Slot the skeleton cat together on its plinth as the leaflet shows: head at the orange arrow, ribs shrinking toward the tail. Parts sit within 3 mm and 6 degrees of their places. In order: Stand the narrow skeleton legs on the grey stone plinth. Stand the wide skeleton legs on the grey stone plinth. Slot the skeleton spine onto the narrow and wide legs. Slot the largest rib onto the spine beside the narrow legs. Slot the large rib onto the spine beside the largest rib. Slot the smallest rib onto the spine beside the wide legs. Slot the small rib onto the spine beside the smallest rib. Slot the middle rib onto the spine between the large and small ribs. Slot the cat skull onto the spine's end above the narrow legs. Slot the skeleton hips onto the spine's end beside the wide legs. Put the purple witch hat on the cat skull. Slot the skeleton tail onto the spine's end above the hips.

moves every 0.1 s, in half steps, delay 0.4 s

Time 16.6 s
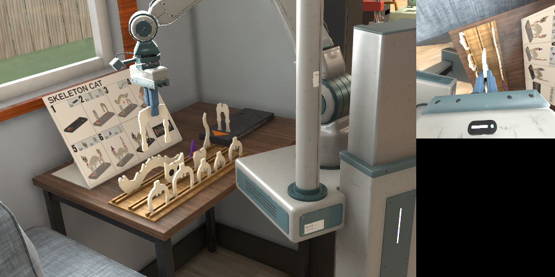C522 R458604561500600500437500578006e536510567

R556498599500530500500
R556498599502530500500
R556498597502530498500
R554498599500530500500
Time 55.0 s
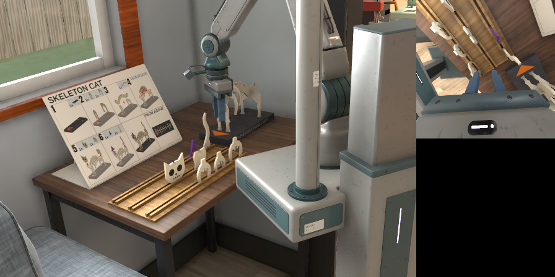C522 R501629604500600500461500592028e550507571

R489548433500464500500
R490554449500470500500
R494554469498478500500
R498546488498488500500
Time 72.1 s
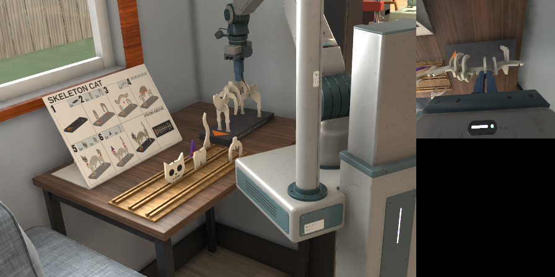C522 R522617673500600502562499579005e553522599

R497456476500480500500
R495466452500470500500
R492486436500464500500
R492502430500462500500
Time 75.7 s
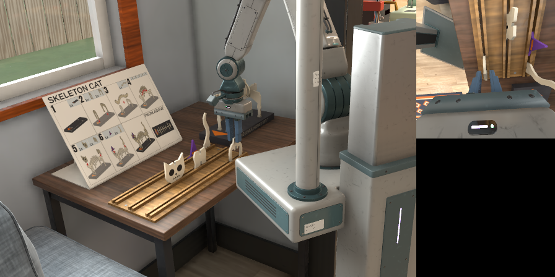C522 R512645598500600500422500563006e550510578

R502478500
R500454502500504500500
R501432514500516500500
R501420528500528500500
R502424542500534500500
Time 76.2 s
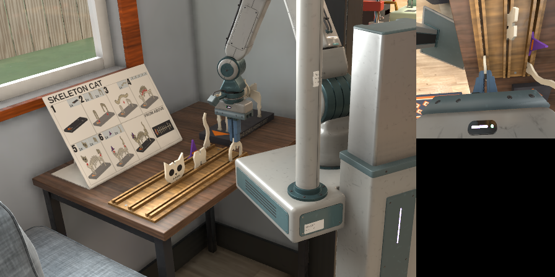C522 R512644598500600500422500563005e550510578

R502434551500536500500
R503446558498538500500
R504454562500538500500
R505460564500538500500
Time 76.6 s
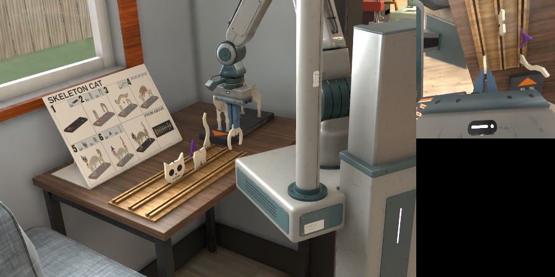C522 R513632601500600500429500571005e557505568

R503464565500538500500
R503466565500538500500
R505466564500538500500
R505466564500538500500
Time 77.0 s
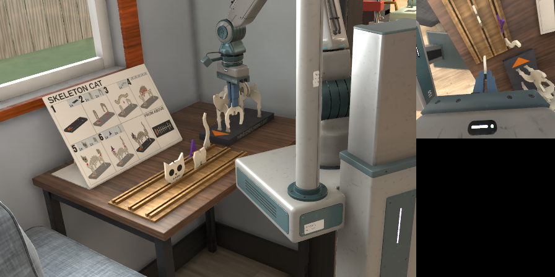C522 R513620611499600500448500585005e560503565

R505466564502538500500
R505466564502538500500
R505466564500538500500
R503466565500538500500
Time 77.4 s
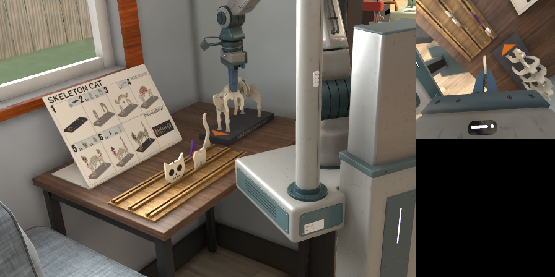C522 R514612624499600500474500596005e560504569

R503468565500538500500
R504468562502538500500
R505470564502538500500
R505476566500538500500
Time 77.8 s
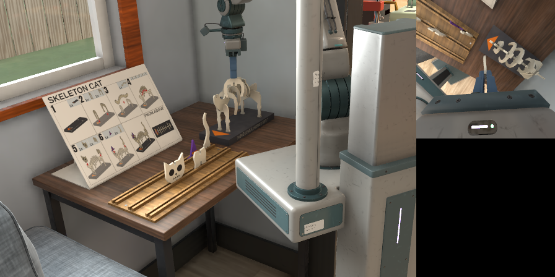C522 R516604639499600501505499600005e560506574

R505486566500538500500
R504508562500536500500
R505530554502534500500
R503548534502524500500
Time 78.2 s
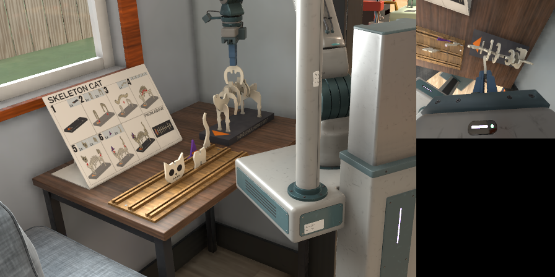C522 R517597653500600501533499594005e558509580

R501554514500514500500
R500546502500506500500
R500534500
R502520500
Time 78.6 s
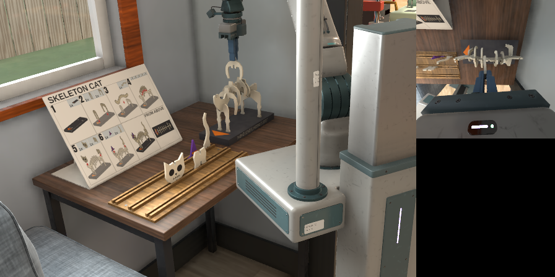C522 R518598666500600501557499582005e555515590

R502512498
R500506500
hold
hold
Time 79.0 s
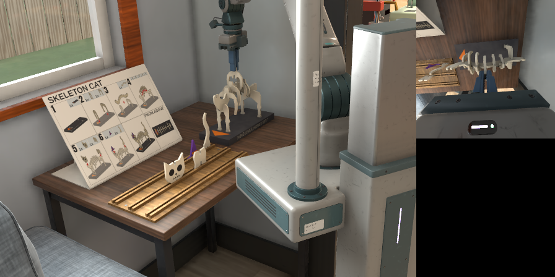C522 R518607668500600501562499578005e554518593

hold
hold
hold
R500502500
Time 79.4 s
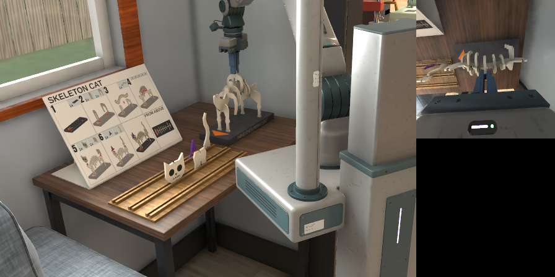C522 R518609668500600502562499579005e554518594

R500504500
R502508500
R502512500
R500512500
R500512500
R500512500
R500512500
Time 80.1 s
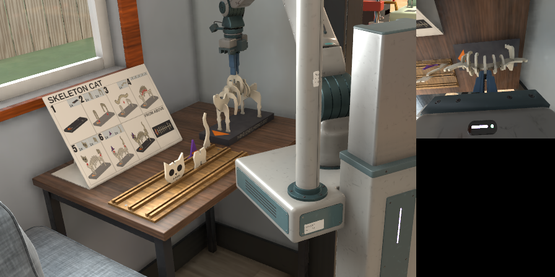C522 R518611668500600502562499579005e554519594

R500512500
R500512498
R500510500
R500510500
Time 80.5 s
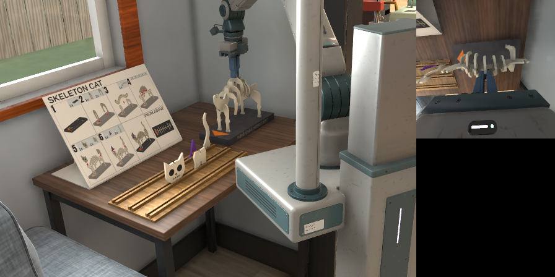C522 R518613668500600502562499579005e554519595

R500510500
R500508500
hold
hold
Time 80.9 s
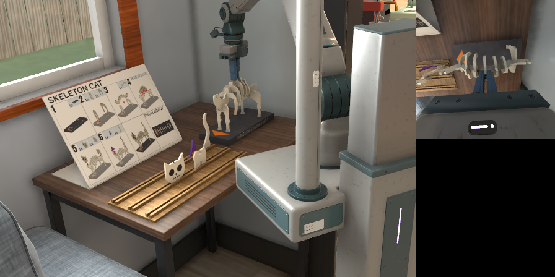C522 R518616668500600502562499579005e553520596

R500502500500500500510
R500502500500500500509
hold
hold
R500490498
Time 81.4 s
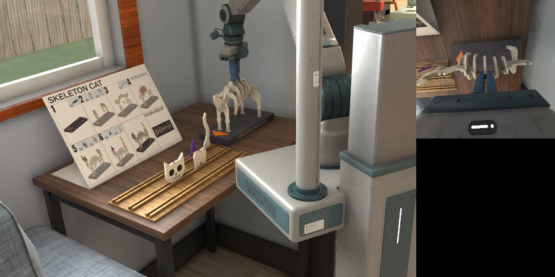C522 R518617668500600502562499579005e553520596

R499468494500496500500
R490456480500488500500
R476462452500476500500
R463482428500468500514
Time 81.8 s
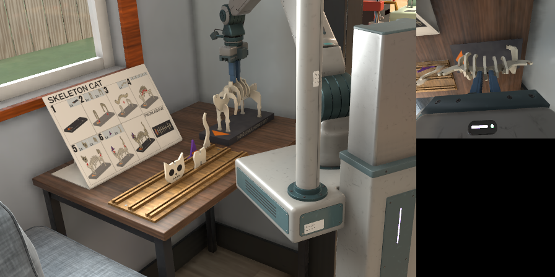C522 R518617668500600502562499579014e553520596

R456504413500464500500
R456518411500462500500
R458522408498462500500
R458522408498462500500
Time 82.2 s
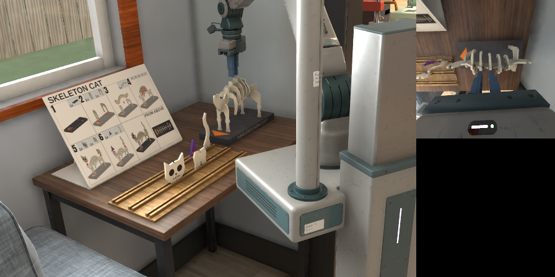C522 R516610663500600502555499584014e554517591

R458524408500462500500
R456524409500462500500
R456522409500462500500
R456524411498462498500
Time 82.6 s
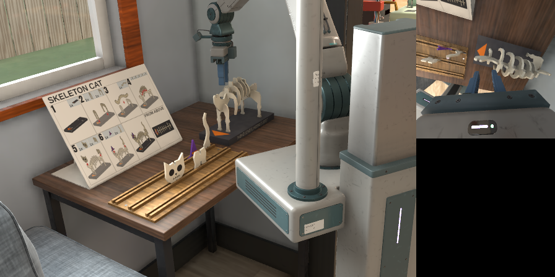C522 R506613645499600501530499595028e553512583

R456524411498462498500
R456524411498462500500
R458522408500462500500
R458522408500462500500
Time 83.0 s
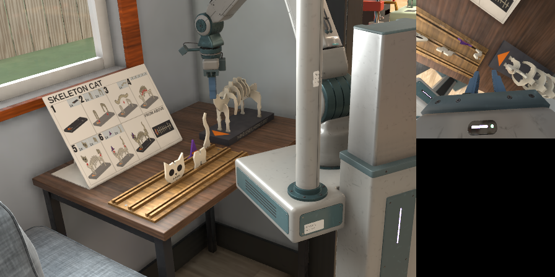C522 R498617628499600501506499600028e551509577

R456524409500462500500
R456524411498464500500
R458524410498462500500
R458528410498462500500
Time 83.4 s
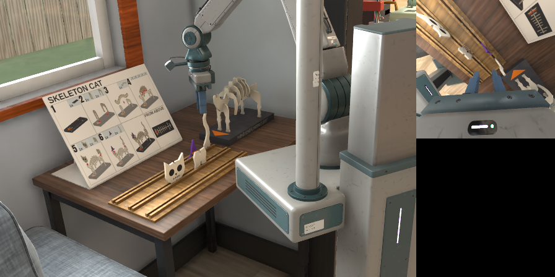C522 R487623607500600501474499597028e546509574

R458534412500462500500e456520505
R462544420500464500500
R466556433500468502500
R475562448498474500500
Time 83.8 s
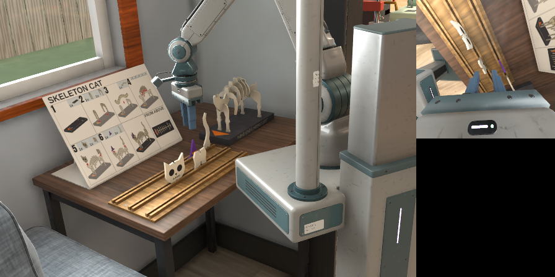C522 R477628588500600500449500586028e540510572

R486560468498482500500
R495552487500488500500
R499538496
R500526500
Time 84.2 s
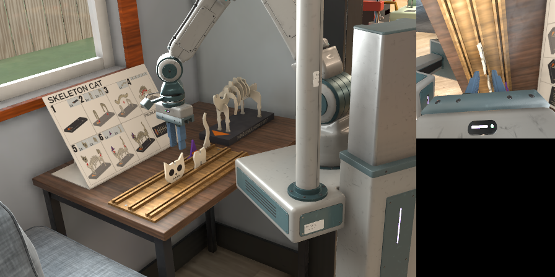C522 R469637571500600500428500570028e529515573

R500516500
R500510500
hold
hold
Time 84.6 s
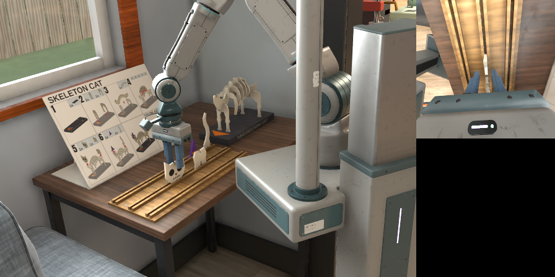C522 R466648567501600500422501562028e520521575

hold
R500500500500500500490
R498500498500500500472
R496500499
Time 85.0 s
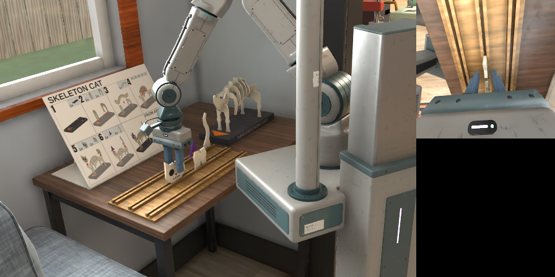C522 R466651567501600500422500562028e518523575

hold
hold
R502496500
R502478500500502500500
R503454504500506500500
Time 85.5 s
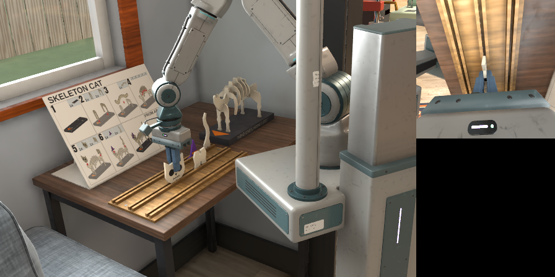C522 R466651567501600500422500562006e518523575

R507432515500516502500
R512420530500526500500
R518424548500532500500
R522434559500536500500
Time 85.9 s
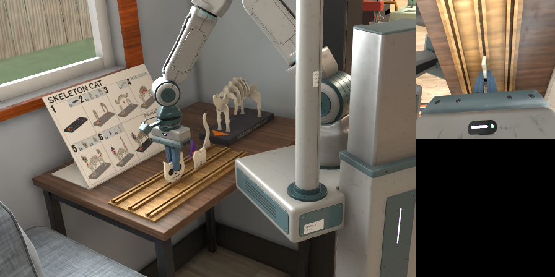C522 R466649567501600500422501563006e519522575

R527448564500536500500
R528456568500536500500
R528462570500538498500
R528466570500538498500
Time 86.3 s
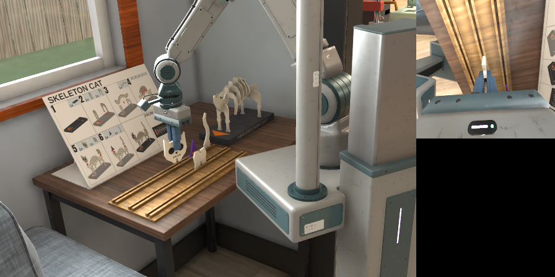C522 R468636571500600500431500573006e531514572

R528468570500538500500
R528466570502538500500
R530466570502538500500
R528468570500536500500
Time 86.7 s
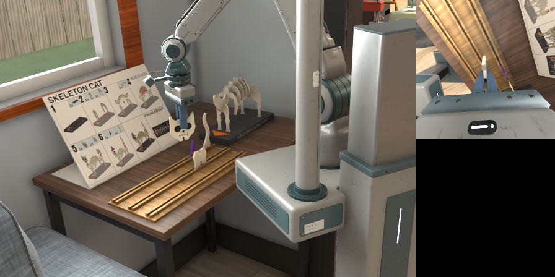C522 R474624586500600500456500590006e540510571

R528468570500536500500
R528466572502538500500
R528466570502538500500
R530466570500538500500
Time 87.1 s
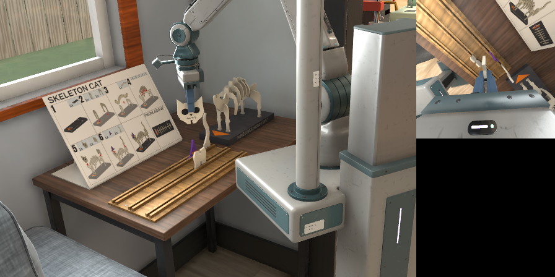C522 R481617601500600501483499599006e545508570

R530468570500536500500
R530468570500536500500
R528468570500538498500
R528468572500538498500
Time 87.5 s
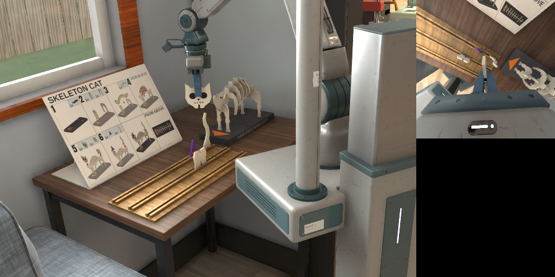C522 R487610616500600501510499599006e549507571

R528478572502536500500
R529492566502536500500
R522518549500528500500
R512538528500520500500
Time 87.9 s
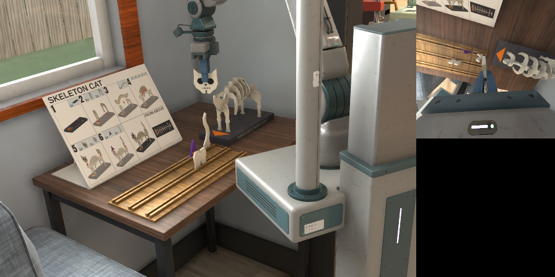C522 R494603630500600501537499593006e550508574

R504540511
R500530502
R500520500
R500512500
